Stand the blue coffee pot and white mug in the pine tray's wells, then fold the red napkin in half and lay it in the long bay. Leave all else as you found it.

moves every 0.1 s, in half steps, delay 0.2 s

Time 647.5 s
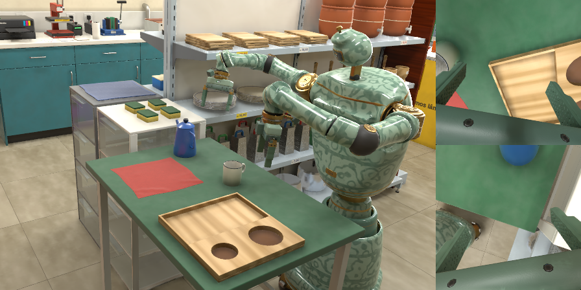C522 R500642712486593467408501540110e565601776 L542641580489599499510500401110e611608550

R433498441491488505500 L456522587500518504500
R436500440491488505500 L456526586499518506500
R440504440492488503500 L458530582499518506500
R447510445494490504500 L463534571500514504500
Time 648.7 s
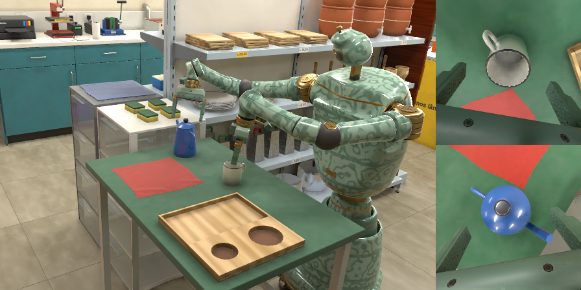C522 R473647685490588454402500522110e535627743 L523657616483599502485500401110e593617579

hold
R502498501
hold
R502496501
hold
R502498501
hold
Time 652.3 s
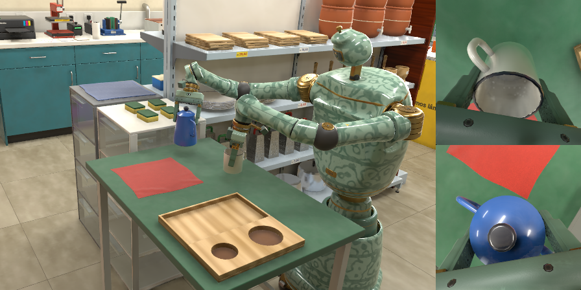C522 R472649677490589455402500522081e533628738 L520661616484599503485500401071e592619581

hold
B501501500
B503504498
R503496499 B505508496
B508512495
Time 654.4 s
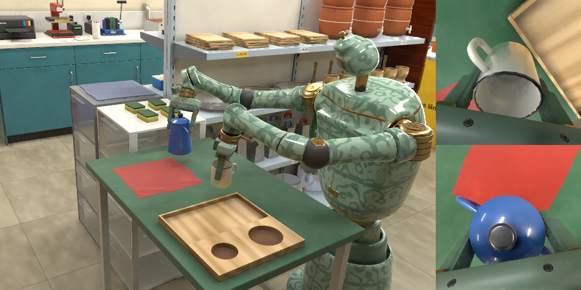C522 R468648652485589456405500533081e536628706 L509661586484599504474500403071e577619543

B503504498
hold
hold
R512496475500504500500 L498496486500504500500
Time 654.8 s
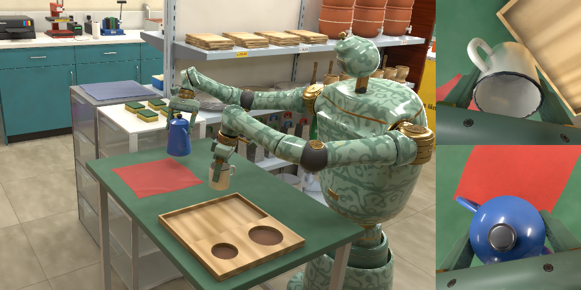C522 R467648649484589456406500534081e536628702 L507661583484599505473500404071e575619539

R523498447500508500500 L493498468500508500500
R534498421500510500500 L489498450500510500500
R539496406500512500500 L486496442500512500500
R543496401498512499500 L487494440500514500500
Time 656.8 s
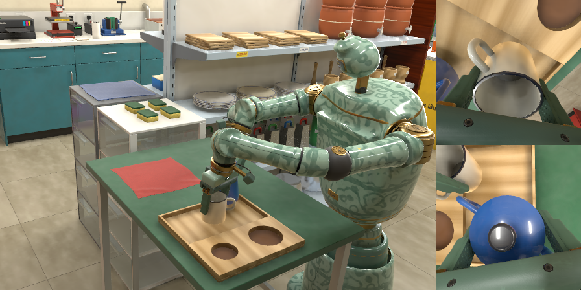C522 R511649560467589467429499570081e527626645 L504659526487599511436500423071e583613515

R574498420500510500500 L525502443500510500500
R574500420498512499500 L523508442500510500500
R570502425498512499500e555492418 L522514446500510500500
R564508431500510500500e558498426 L518522458500508500500
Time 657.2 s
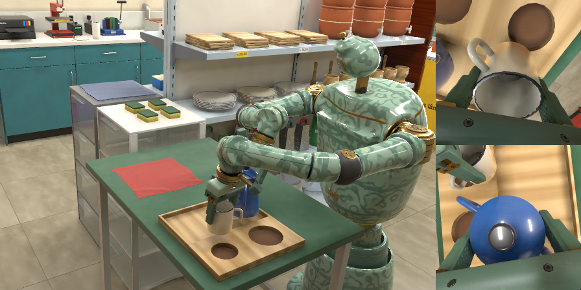C522 R526649542465589470435500576081e534621626 L509659513488599511430500429071e588613508

R556514440500508500500e554498439 L514528471500506500500
R537518460e536502462 L508526484
R522520477498502499500 L503520493
R510512494 L500510500
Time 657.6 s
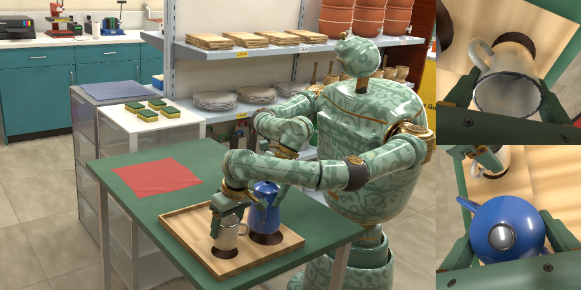C522 R540651526462589474442499581081e546619609 L513664503489599513425500433071e591615504

hold
R501498503
L502496501
hold
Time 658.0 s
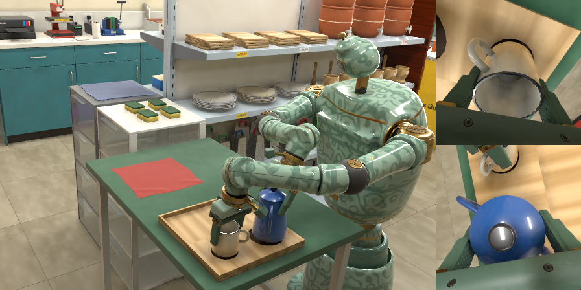C522 R543654523462589473443500582081e549620606 L513667502489599512425500433071e591617504

hold
R502496501
L501496503
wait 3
R499496502
R495498502 L501496503
R492500503 L498498504
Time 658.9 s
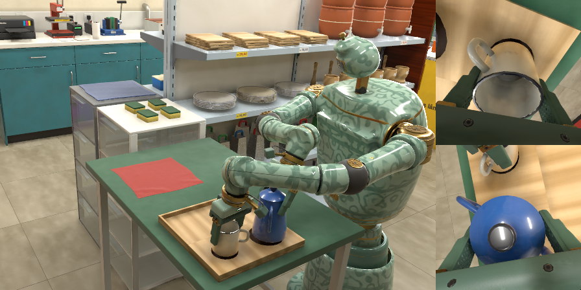C522 R543654523462589473443500582081e549620606 L513667502489599512425500433071e591617504

R496504503 L499502502
R499506502 L502508501
R502508501 L502508501
R502508501 L502508501
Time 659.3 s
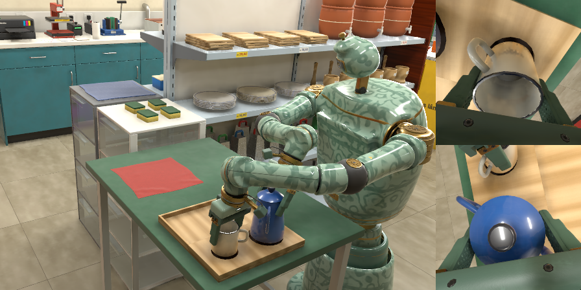C522 R541656523462589473443500582081e549621607 L512668502489599512425500433071e590617505

R502508501 L502508501
R502508501 L502510501
R502508501 L502508501
R501508503 L502508501
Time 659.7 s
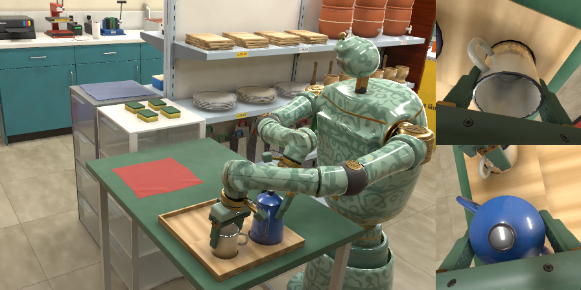C522 R541658523462589473443500582081e549622607 L512670502489599512425500433071e590618505

R501508503 L502508501
R502506501 L502506501
R502504501
hold
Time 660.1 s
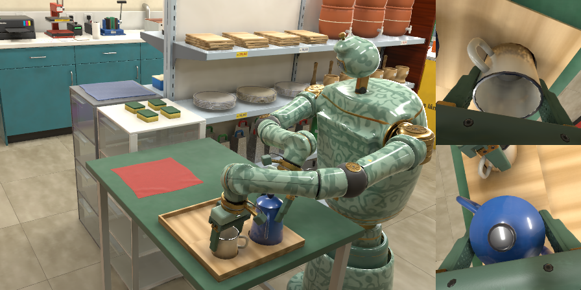C522 R541660523462588473443500582081e549623607 L512672502488599512425500433071e591620505

hold
R500498500500500500500 L500498500
hold
hold
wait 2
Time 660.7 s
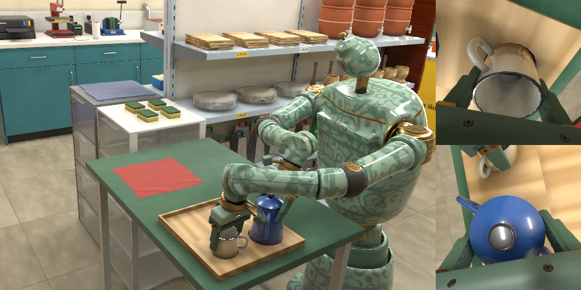C522 R541660523461588474443499582081e549623607 L512672502489599512425500433071e590620505

R502498501500500500529 L502498501500500500539
hold
R501496503 L502496501
R503494504 L502490501
R506488505 L504472497
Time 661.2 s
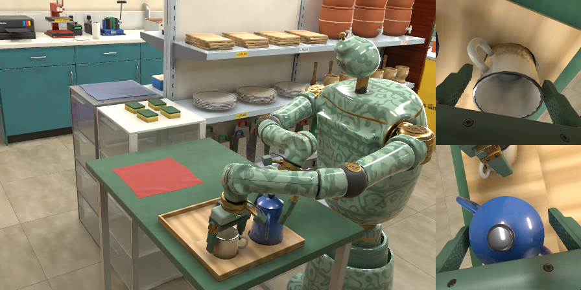C522 R541660523461588474443499582104e549623607 L512672502489599512425500433094e591620505

R510480507 L507448495
R515470510 L513422491498504499500
R518460513 L520410490496510498500
R520456514 L528424493494520495500
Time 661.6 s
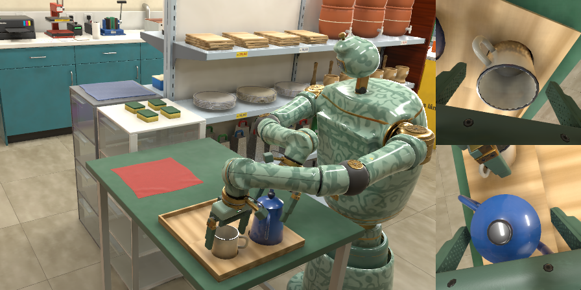C522 R542658524461588474443499582110e548622607 L513666501489599512425500433110e591616504

R521458512 L532446498491530491500
R519456511500498500500 L531460500488534492500
R518456509499496502500 L531466500488534492500
R515460501498494504500 L529472501488530492500
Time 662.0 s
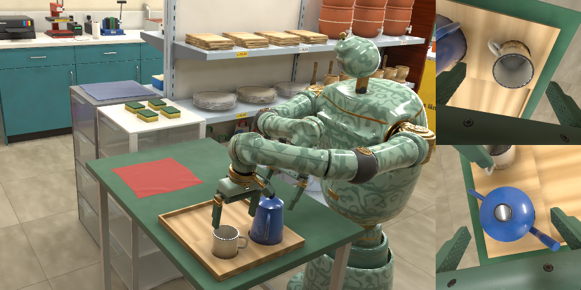C522 R546649526461588473443499582110e547617608 L519650500493599509417499445110e594606501

R512468494498494504500 L525480499489526495500
R508478493498494504500 L518486500493520497500
R506486492499494502500 L512490499495514497500
L506494501
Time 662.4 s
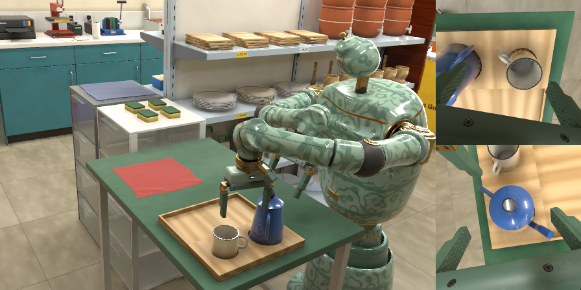C522 R549641527461587471440499580110e547612607 L524645500499600501407500464110e597601498

R500498500
hold
hold
hold
B502496496
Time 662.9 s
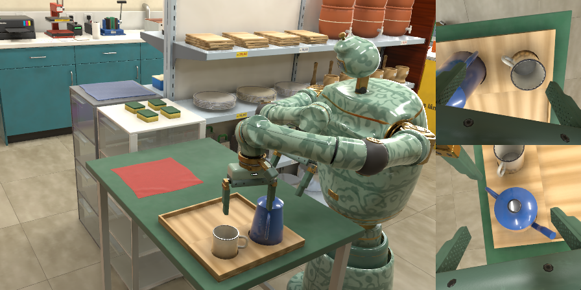C522 R550639525461587470437499578110e548611607 L526643499500600498404500472110e597599498

B504488489
B507479481
B510471473
B512464466
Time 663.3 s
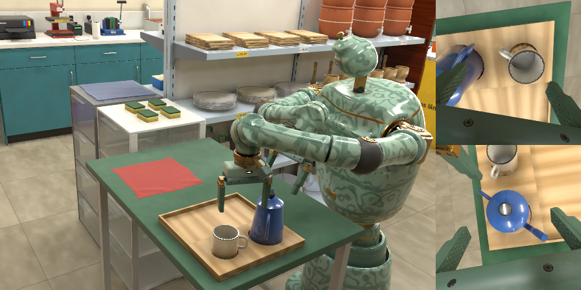C522 R546639530460587471439499579110e546611610 L521643504500600498403500474110e594599500

B514458461
B515455458
B516452455
B517450454
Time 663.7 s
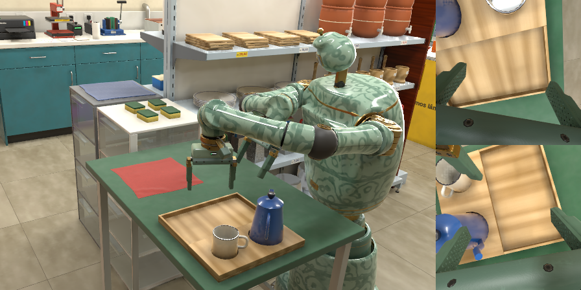C522 R524639555457587475448499586110e535611633 L497643533500600498401500485110e571599519

B517450454
B516451454
B515455458
R504498497499500502500 B513459462
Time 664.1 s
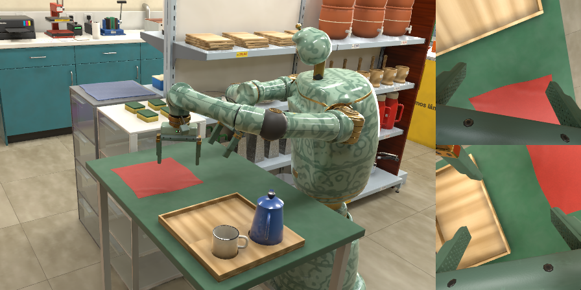C522 R501639591454587481461499592110e522611666 L471643573500600498400500499110e543599548

R504498497 B511465468
B509472474
B507481482
B504490490
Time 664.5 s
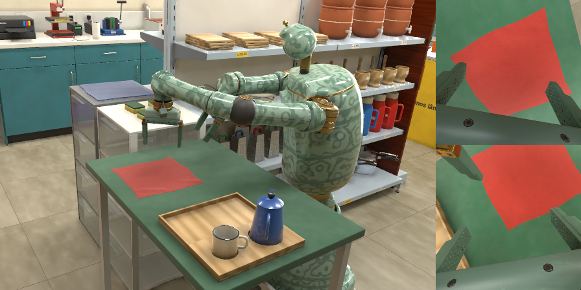C522 R488639622452587486471500596110e516612695 L456643607500600498400500510110e523599576

hold
hold
R499512497500498500460 L498516490497508501460
R494528499500496500460 L491538482493516501460
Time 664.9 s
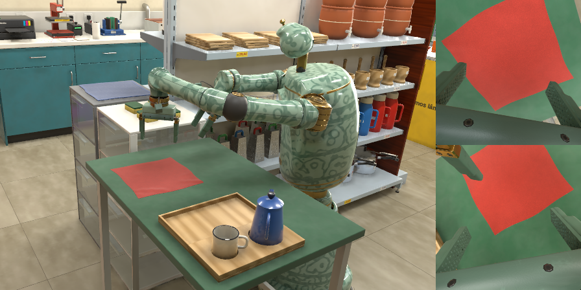C522 R485639629452587487473499596110e515612705 L453643614500600498401500512110e517599585

R490542497500494500460 L484556472488524503460
R487548496500492500470 L483562467485528504471
R488552497500490500500 L482560469487530505500
R487552500500490500500 L478558472487530505500
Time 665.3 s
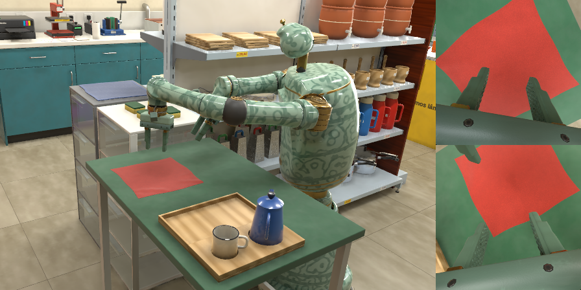C522 R483644628452587486471499596056e515616705 L451651610498600493403500523052e517603584

R483552503500490500500 L476552475486530506500
R481550507498490499500 L475546479485530508500
R480546513498488499500 L472536484487530509500
R479542521500488500500 L467526491487532509500
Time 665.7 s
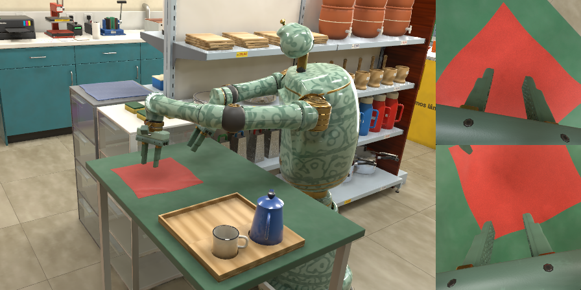C522 R479658628454587482463499593040e515624707 L445665603491598482412500547040e517609584

R478538527499488502500 L465514499489532510500
R478534532499490502500 L463502507489530510500
R482538529500492500500 L460498514488530512500
R485544522500494500500 L458502518489530513500
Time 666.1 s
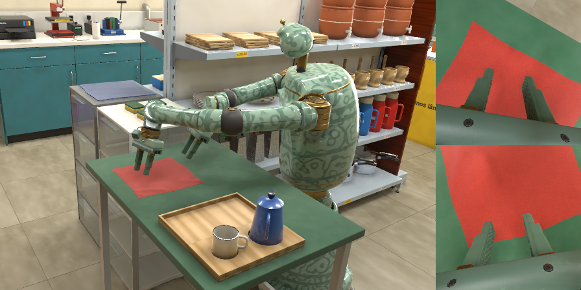C522 R475667633456587477454500589040e515631713 L437670602479595477425500567040e516613587

R492546512500496500500 L464520516492526512500
R497542505 L472538513496520509500
R499530502 L485542508497512505500
R501520503 L494534504
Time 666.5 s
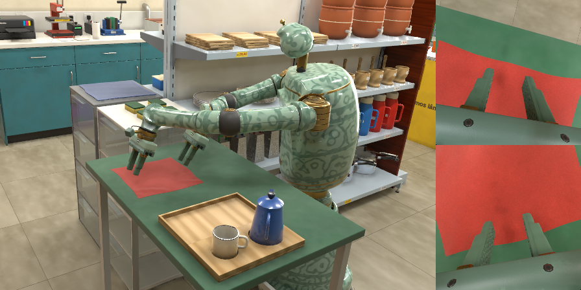C522 R472677637457587476451500587040e515637719 L429673605466591475441500581040e514615591

R502508501 L500516500
L502504501
hold
hold
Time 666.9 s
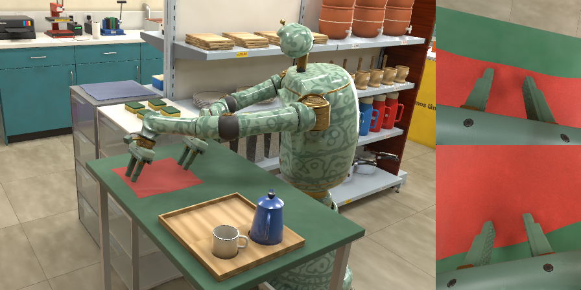C522 R472681637457587476451500587040e516639719 L427680606464590476444500583040e514620594

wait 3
R501500503 L501498503
hold
hold
R500498500
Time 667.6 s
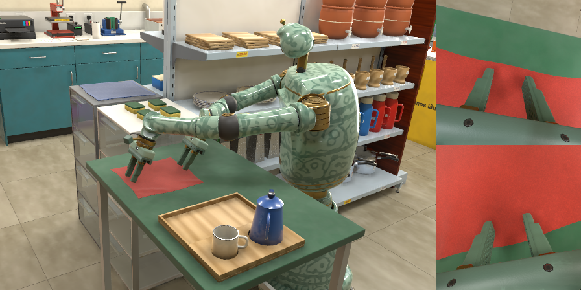C522 R472681637457587476451500587040e516639719 L427680606464590476444500583040e514620594

hold
R500500500 L498500499
R500504500 L497504496
R500506500 L497508496
R498506499 L498506499
R498504499 L498504499
